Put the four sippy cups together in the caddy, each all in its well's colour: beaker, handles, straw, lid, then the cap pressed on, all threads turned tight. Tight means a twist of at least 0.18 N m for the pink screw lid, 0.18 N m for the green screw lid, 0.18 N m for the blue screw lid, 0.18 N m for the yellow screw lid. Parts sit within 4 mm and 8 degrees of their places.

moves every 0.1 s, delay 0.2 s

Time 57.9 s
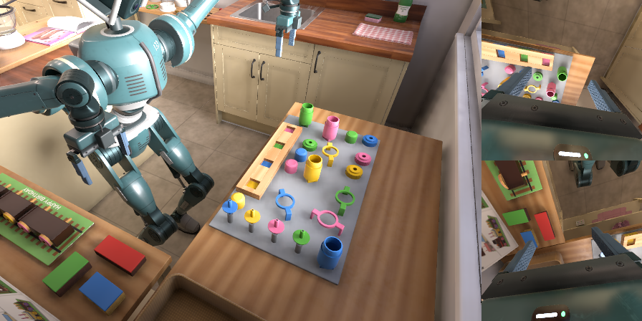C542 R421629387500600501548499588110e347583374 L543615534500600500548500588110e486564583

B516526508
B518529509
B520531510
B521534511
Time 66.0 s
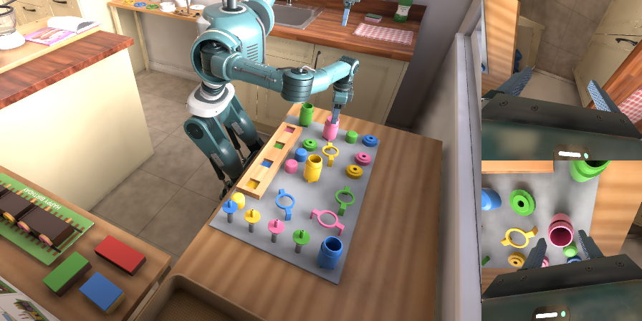C542 R592672502499600500524500597063e541606448 L619615618499600500531500595110e553564655

R500505500
R500501500
hold
R500501500500500500493
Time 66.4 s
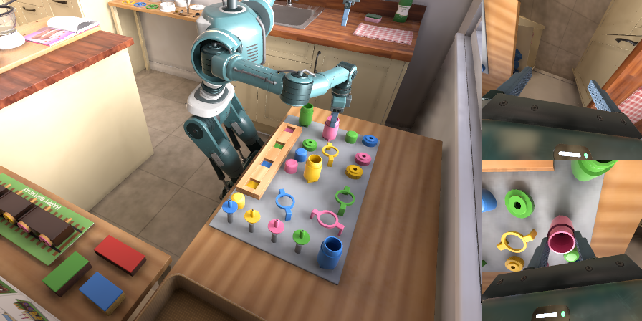C542 R592675502500600500524500597047e541607448 L619615618500600500531500595110e553564655

R500501500500500500504
R500500500
R500494500
R498486500500502500500
R489475501500510500500
R478470503500519500500
R463474506500531500500e486482484
R450485508500539500500e484486483
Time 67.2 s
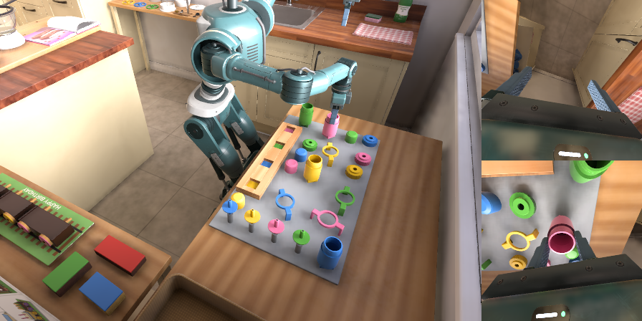C542 R589668503500600500533500594047e539603445 L619615618499600500531500595110e553564655

R443494509500542501500e484490484
R442500509500542501500
R447504508500538501500
R455506507500530500500
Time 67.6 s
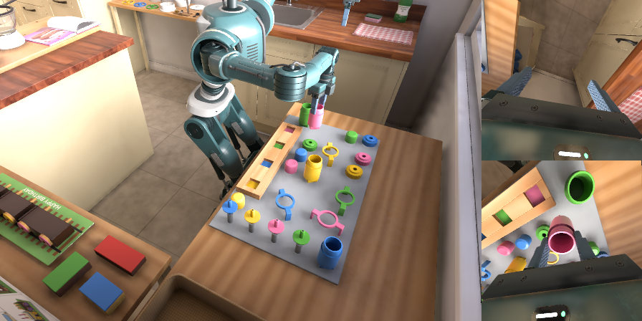C542 R568662506500600500577500564047e532598439 L619615618499600500531500595110e553564655

R468508506500519500500
R481509504500508501500
R492506501
hold
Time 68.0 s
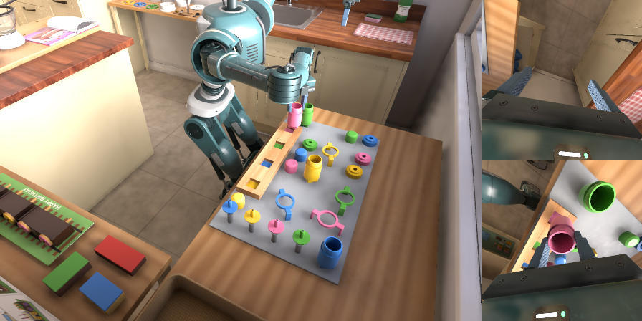C542 R552664508500600500595500532047e530599437 L619615618499600500531500595110e553564655

R500500500
R500500500500501500500
hold
hold
